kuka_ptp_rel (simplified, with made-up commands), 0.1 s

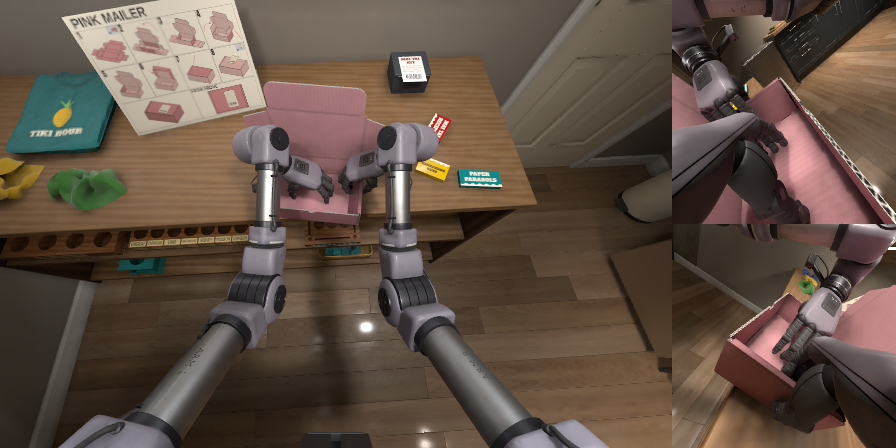R joints 36 -14 81 25 -107 -67, 566 -60 897, 1 0 -100, 11 99 0, 22, tips 15 31 123, 22 67 124, 5 69 124, -12 66 121, -32 65 109. L joints 37 -12 77 30 -110 -75, 554 75 877, -2 -1 -100, 6 100 -1, 80, tips 15 1 125, 25 -94 126, 5 -94 125, -15 -94 122, -38 -93 108. Torso joints 519. Base. Head 0 69. Camera 217 0 1526, 36 0 -93, 0 -100 0

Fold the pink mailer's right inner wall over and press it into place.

R: PTP_REL {A1 -0.03, A2 0.19, A3 0.09, A4 0.17, A5 -0.07, A6 -0.01}
R: GRIP(5.8)
R: SET_index({index_x -0.1, index_y -1.1, index_z 0.1})
L: GRIP(82.6)
